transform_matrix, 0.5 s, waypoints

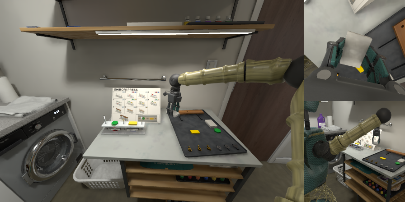R 747 -285 151, 1 0 -100, 52 -86 1, 56. Base. Camera 141 -17 539, 89 -16 -43, -18 -98 0
matrix: 0.855 0.518 0.010 0.747 0.518 -0.855 -0.002 -0.285 0.008 0.007 -1.000 0.151; gripper: 0.056
base: 0.000 0.000 0.000

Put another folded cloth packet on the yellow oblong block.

matrix: 0.401 0.916 0.004 0.758 0.916 -0.401 0.010 -0.110 0.010 0.000 -1.000 0.186; gripper: 0.051
